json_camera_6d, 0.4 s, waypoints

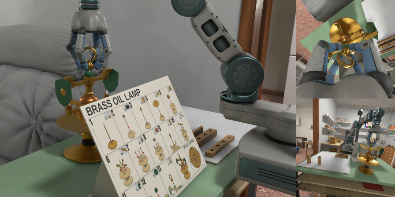R -178 -106 1135, -5 96 26, 95 12 -28, 35, tips 0 -27 157, 27 0 158, 0 27 157, -27 0 157. Base. Camera 498, 4 -96 -26
{"arm": {"position": [-0.178, -0.106, 1.135], "rotation": [0.305, -0.234, 0.923, 0.951, 0.121, -0.284], "gripper": 0.035, "thumb": [0.000, -0.027, 0.157], "index": [0.027, 0.000, 0.158], "middle": [0.000, 0.027, 0.157], "ring": [-0.027, 0.000, 0.157]}, "base": [0.000, 0.000, 0.000]}

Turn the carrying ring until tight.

{"arm": {"position": [-0.178, -0.106, 1.136], "rotation": [0.309, -0.233, 0.922, 0.950, 0.122, -0.287], "gripper": 0.021, "thumb": [0.000, -0.018, 0.157], "index": [0.017, 0.000, 0.157], "middle": [0.000, 0.020, 0.157], "ring": [-0.019, 0.000, 0.157]}, "base": [0.000, 0.000, 0.000]}
